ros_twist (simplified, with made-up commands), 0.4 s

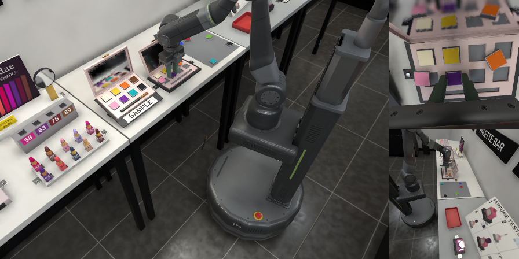R 486 53 888, 2 1 -100, -24 -97 -1, 29. Camera -49 921 1708, 28 -58 -77, -89 -45 1

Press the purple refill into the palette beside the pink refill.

twist: {linear: {x: 0.003, y: -0.005, z: 0.002}, angular: {x: -0.02, y: -0.01, z: 0.00}}
gripper: {position: 0.025}
